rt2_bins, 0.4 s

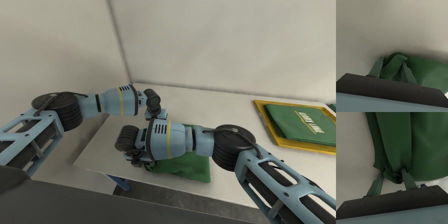R 349 138 17, 0 -15 -99, 0 -99 15, 49. L 566 122 19, 1 -14 -99, 1 -99 14, 46. Base. Head 9 46. Camera 176 12 550, 69 11 -72, 15 -99 0

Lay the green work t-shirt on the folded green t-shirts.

0 128 127 129 128 129 128 155 128 127 128 128 129 127 159 128 128 128 128 128
